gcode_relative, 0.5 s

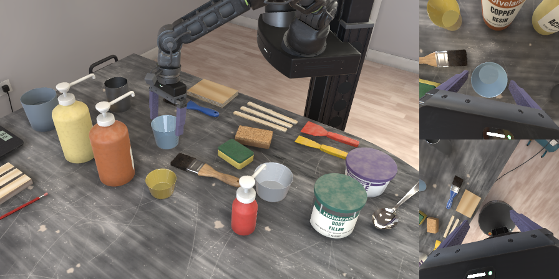R 389 43 1062, 0 0 -100, 0 -100 0, 110. L 589 442 826, 11 8 -99, 59 -80 0, 110. Camera 591 1384 1502, -11 -77 -62, -99 14 0

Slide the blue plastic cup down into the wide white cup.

T2 G91 G1 X-0.5 Y-0.3 Z-1.2 A0.0 B0.0 C0.0 S83.0
